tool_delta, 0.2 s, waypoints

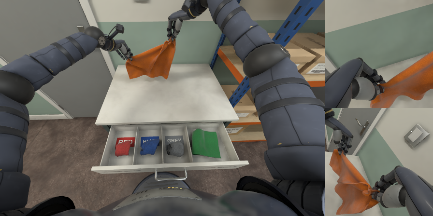R 51 219 638, -16 98 15, -71 -21 67, 0, tips 18 42 125, 23 57 127, 5 52 126, -12 47 122, -27 49 109. L -184 317 626, 41 89 19, 10 16 -98, 0, tips 12 -41 125, 22 -53 126, 1 -53 126, -13 -47 122, -28 -49 109. Base. Head -5 52. Camera 1309, 0 79 62, 100 0 0

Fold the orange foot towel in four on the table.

R503495508501499500500t502537479i496477489m499490495r500500500l500500500 L495504508t508462479i496522489m503513493r500500500l500499500 B500500500 E500500
